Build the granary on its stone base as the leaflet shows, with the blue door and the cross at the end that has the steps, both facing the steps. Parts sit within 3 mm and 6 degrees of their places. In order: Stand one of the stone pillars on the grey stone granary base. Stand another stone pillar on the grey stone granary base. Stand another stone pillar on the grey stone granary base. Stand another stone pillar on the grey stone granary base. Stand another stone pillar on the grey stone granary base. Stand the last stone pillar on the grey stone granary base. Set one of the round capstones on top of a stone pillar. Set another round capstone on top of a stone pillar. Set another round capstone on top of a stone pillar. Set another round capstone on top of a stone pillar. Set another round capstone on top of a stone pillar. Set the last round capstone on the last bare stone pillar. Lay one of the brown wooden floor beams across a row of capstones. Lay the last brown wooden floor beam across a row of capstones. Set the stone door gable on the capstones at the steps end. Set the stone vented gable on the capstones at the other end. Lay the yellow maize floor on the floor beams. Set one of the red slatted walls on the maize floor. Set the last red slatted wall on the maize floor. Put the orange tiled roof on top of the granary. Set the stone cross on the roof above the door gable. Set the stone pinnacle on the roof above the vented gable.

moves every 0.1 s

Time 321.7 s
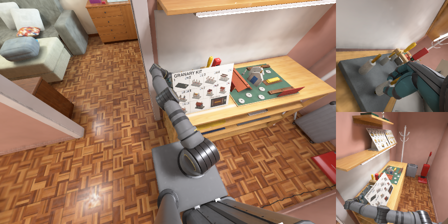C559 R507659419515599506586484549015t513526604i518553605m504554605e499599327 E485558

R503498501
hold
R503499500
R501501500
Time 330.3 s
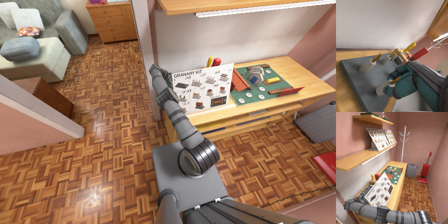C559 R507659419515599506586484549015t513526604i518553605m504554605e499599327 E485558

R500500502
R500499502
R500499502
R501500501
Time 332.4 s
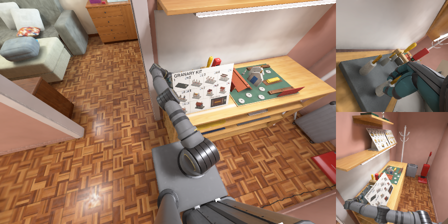C559 R507659420515599506586484549015t513526604i518554605m504554605e500600328 E485558

hold
R503498500
R502499500
R501500500
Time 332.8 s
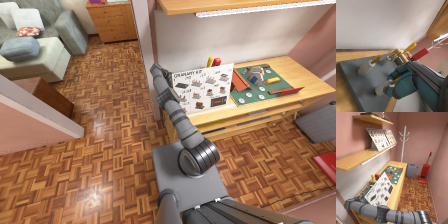C559 R508659420515599506586484549015t513526604i518554605m504554605e500600328 E485558

R501501500t500509498m499496499
R500502500
hold
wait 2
R501501499
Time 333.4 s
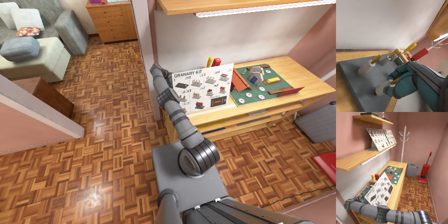C558 R508659420515599507586484549014t513527605i518554605m502554605e500600328 E485558

R501500499
R501500499
R502499498
hold
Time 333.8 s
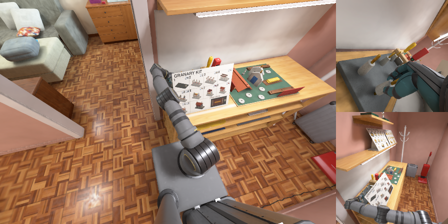C559 R508659420515599506586484549014t513527605i518554605m502554605e500599327 E485558

hold
R501499499
R501499499
hold
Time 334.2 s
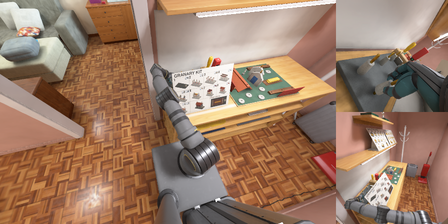C559 R508659419515599506586484549015t513526605i518553605m502553605e499598327 E485558

R501501499
hold
R500502500
R500503500
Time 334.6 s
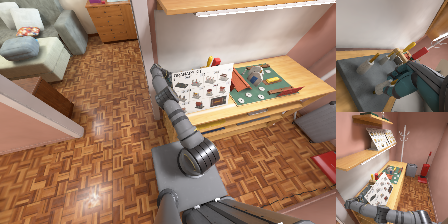C559 R508659419515599507586484549014t513526605i518553605m502553605e499598327 E485558

hold
R501502500
R500500499
hold
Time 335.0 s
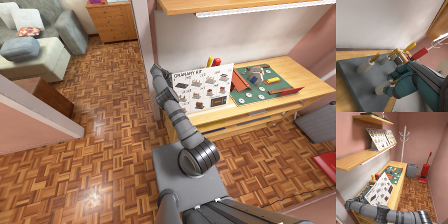C558 R508659419515599507586484549014t513526605i518553605m502553605e499598327 E485558

R499500498t499509497
R500499498
hold
R500499499
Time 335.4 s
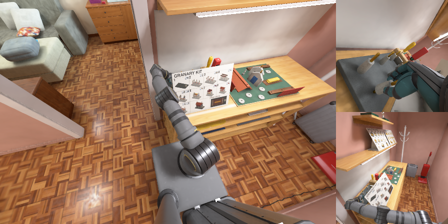C559 R508659418515599506586484549014t512526604i518553605m502553605e498597326 E485558

R499498500
R499498500
R499499500
R500501499
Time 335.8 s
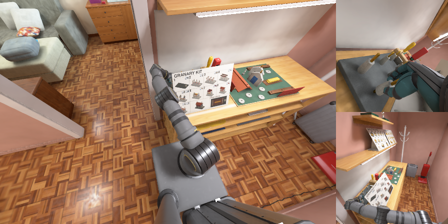C559 R507658418515599506586484549014t512526604i518553605m502553605e498597326 E485558

hold
R501502500
R501503500
Rt501510497m501497498
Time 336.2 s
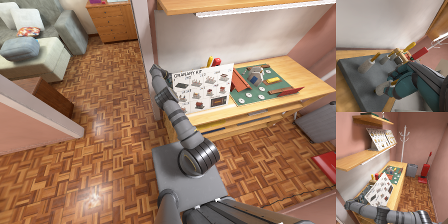C559 R507659418515599507586484549014t511526604i518553605m502554605e498597326 E485558

hold
R500503500
hold
hold
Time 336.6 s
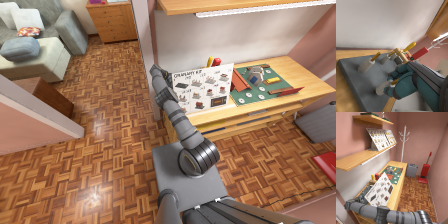C558 R507659418515599507586484549014t511527604i518553605m503554604e498597326 E485558

R501502501t502509498
hold
hold
R501502500
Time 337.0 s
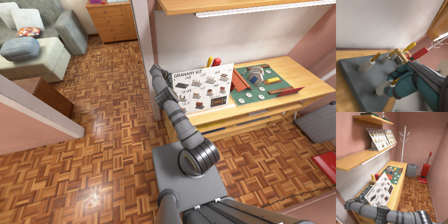C558 R507659419515599507586484549015t512526604i518553605m503554604e498597327 E485558

hold
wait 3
R501499500
R501497500
R501497501500500501500
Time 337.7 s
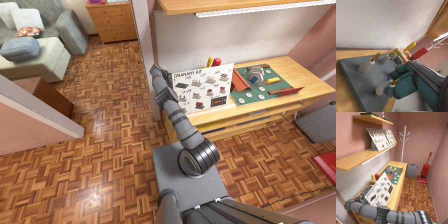C559 R508659418515599506586484549015t512526604i518553605m503554604e498597326 E485558

R501497503500500503500
R501498504500500504500
R500499503500500504500
R500502502
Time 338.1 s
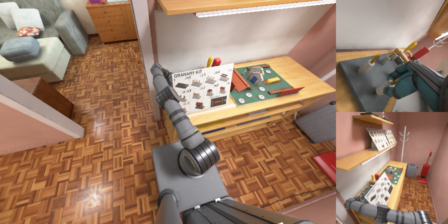C559 R507658419512599506586487549015t512526605i518553605m503554604e499597327 E485558

R500503501
R501504500
R501504500
R501505500
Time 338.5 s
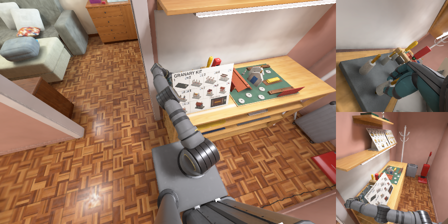C558 R507659420511599507586487549015t512526605i518553605m503554604e500597327 E485558

R500507500
R500500500
hold
hold
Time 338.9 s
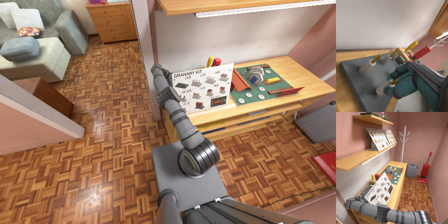C558 R507659420511599507586487549014t512526605i518553605m503554604e500597327 E485558

R501500500
hold
hold
R501499500t502510498i499493498m500497500
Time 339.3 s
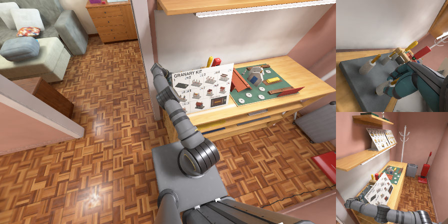C559 R507659420511599506586488549015t512526605i518553605m503554604e500597327 E485558

R501498500
hold
R500497500
R500497500500500501500
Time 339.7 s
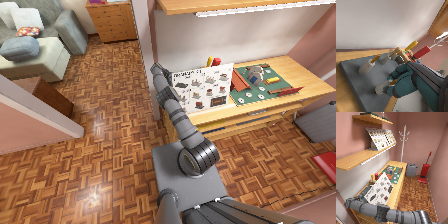C559 R507659419511599506586488549015t513526605i518553605m503554605e500597327 E485558

R500497500500500503500
R500498499500500504500
R500499499500500504500
hold
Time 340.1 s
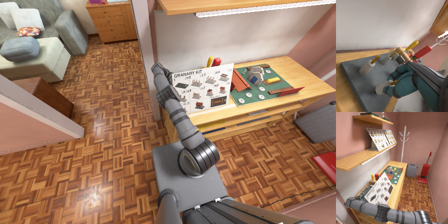C559 R507658419508599506587490549015t513526605i517553605m503554605e500595327 E485558

hold
hold
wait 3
R501500499
hold
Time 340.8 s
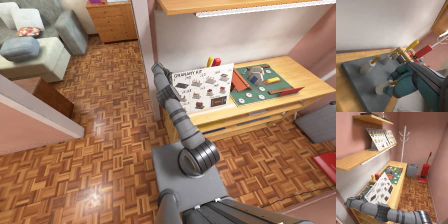C559 R507658419506600506587491549015t513526605i517553605m503554605e500595327 E485558

R501500499t500510497
R501501500
R501502500
R501503500
